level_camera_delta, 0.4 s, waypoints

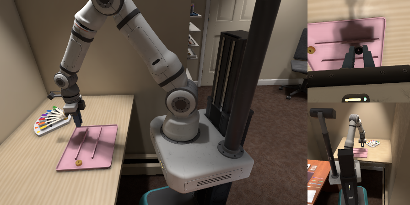R -362 522 703, 1 100 0, -6 1 100, 17. Base. Camera 615, -1 51 86, 100 2 0

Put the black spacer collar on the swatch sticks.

R391501609500499501483 B500500500
